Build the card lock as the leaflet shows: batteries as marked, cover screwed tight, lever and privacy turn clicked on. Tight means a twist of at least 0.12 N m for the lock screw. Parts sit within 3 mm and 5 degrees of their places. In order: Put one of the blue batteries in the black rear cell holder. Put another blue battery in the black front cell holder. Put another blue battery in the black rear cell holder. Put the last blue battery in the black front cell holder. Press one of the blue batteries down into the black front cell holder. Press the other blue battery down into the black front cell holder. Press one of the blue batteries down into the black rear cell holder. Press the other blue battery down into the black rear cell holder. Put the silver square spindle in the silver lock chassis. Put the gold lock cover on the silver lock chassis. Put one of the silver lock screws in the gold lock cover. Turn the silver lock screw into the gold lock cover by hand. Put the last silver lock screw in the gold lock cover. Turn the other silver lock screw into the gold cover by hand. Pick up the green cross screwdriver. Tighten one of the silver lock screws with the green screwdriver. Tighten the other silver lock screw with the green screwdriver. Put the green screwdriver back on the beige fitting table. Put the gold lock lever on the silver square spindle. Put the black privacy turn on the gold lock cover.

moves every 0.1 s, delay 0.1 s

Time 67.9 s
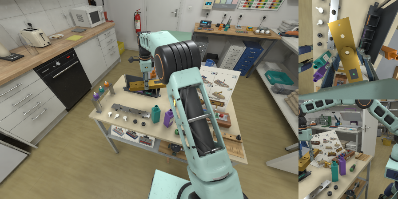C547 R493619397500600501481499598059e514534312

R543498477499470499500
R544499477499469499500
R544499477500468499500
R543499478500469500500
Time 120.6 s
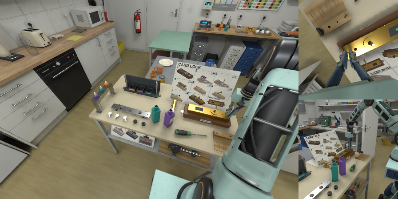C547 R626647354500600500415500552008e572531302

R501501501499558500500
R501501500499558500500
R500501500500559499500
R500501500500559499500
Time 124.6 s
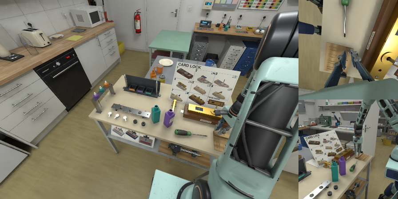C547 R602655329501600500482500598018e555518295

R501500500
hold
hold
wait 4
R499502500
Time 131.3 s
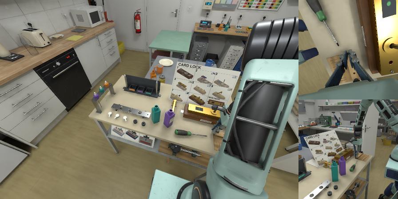C547 R599658332496600501532500595008e553522301

R504500499499500498500
R503500499
hold
hold
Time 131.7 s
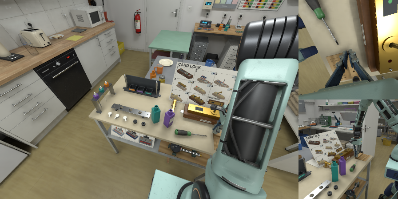C547 R599658332500600500532500595007e551522301

hold
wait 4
R502500499
R503500499
hold
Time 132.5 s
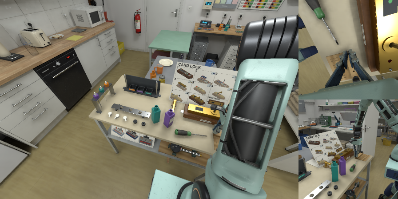C547 R599658331500600500532500595007e551521301

hold
R501499500
R499496501
R497488502500495500500
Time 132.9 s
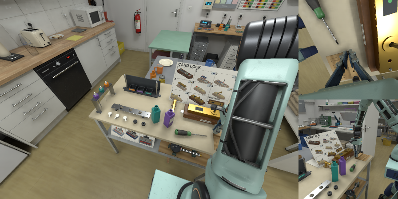C547 R599658331500600500532500595007e551521301

R495481503500486500500
R494476507500472500500
R492476511500458501500
R492480514500451501500
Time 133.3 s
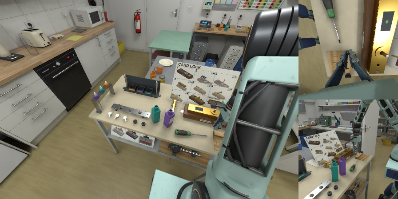C547 R597649334500600500501500600007e549517296

R492484514500449500500
R491489516500447500500
R490494516500448501500
R491496516500447501500
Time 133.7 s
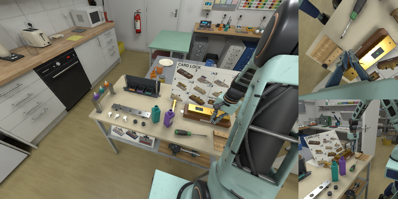C547 R593643341500600500430500571007e551514291

R491496516501446500500
R491496517501446500500
R491496517500447500500
R490497516500447501500
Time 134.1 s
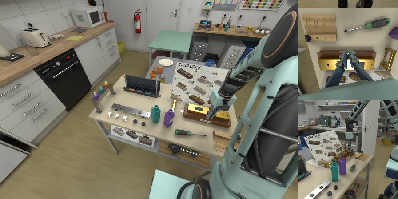C547 R589641348500600500400500496007e554514290

R489497515501447501500e505503502
R488498516501447500500e504503502
R486499516501447500500
R486500515500448500500
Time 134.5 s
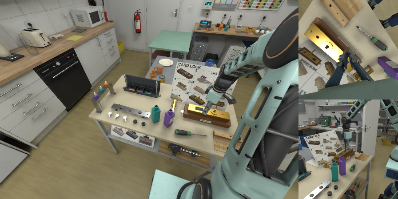C547 R584640355500600500434500425007e557516291

R484500515500447500500
R483501516501447500500
R484501515501447501500
R484500515500447501500
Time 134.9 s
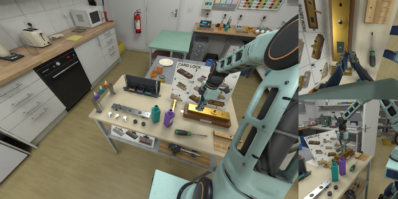C547 R577640362500600500509500400007e561518292

R485501515500448500500
R485502515501449500500
R485503513501453500500
R490504510501466500500
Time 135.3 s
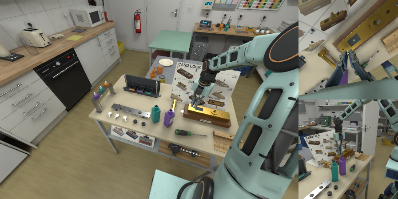C547 R571640368500600500577500437007e565521295

R494505505500481501500
R498504502500492501500
hold
R500500500
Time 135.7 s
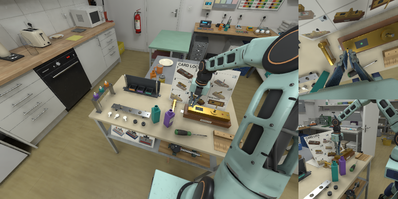C547 R568642370500600500591500459007e567524297

R500500500500500500500
R500500500
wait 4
R502501505500500499500
R504502509
R503503507
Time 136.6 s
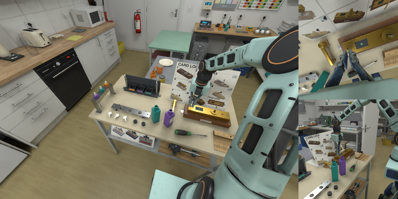C547 R569642372500600500591500459007e567524298

R501504502
R500503500
R500503500
R500505500
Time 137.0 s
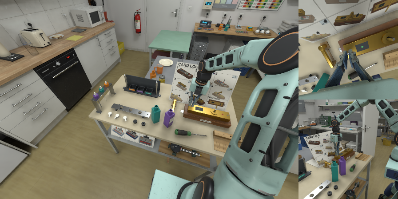C547 R570644373500600500591500459007e568526299

R500506499
R499504500
hold
R500500500
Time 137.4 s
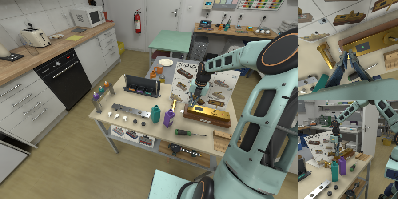C547 R570646373500600500591500459007e568527300

hold
R500501500
R500502500
R500503500
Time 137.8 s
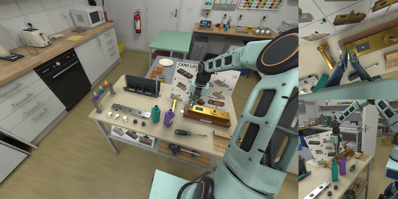C547 R569646373500600500591500459007e568527300

R500504500
R500504501
hold
hold
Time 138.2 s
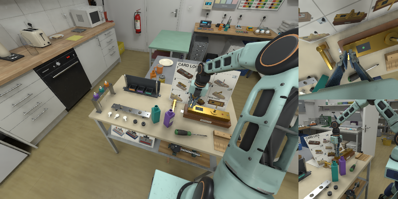C547 R569647373500600500591500459007e568528301

R501501500
R501502500
hold
R501503500
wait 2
R501503500500500500515
R501503500500500500511
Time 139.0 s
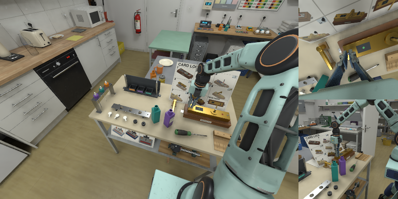C547 R570647373500600500591500459007e569528301

hold
hold
R500502500
R499499499
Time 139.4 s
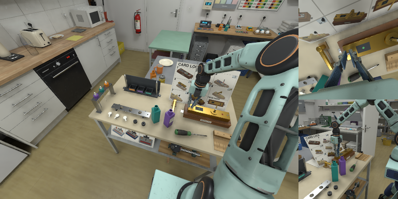C547 R570647373500600500591500459017e569528301

R499498499
hold
hold
hold
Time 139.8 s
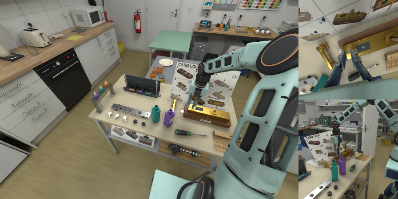C547 R569647373500600500591500459019e568527300

R500500500500500500481
hold
hold
hold
hold
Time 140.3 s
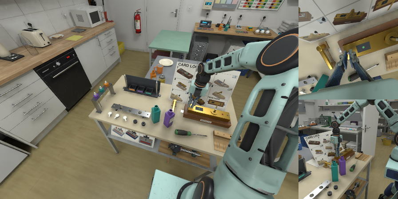C547 R569647373500600500591500459008e568527300

hold
R500500500500513500500
R500501500500537500500e485496504
R500502500500553500500
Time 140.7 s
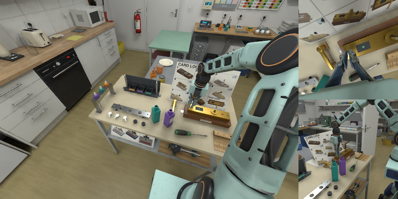C547 R569647373500600500590500457008e568527301

R500502500499558499500
R500502500499559499500
R500502500500559500500
R500502500500559500500
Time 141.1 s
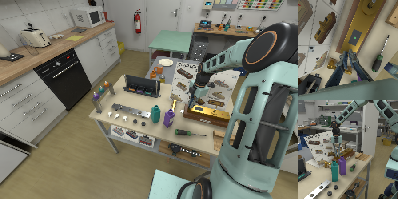C547 R569647373500600500522500402008e560525303

R500502500499558499500
R500502500499559499500
R500502500500558500500
R500502500500559500500
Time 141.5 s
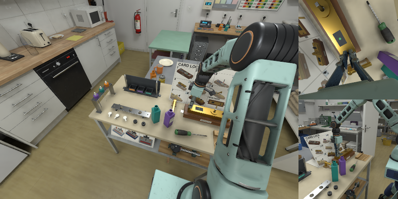C547 R569647373500600500438500422008e552525305

R500502500500559499500
R500502500499558499500
R500502500500559500500
R500502500500559500500e479504506
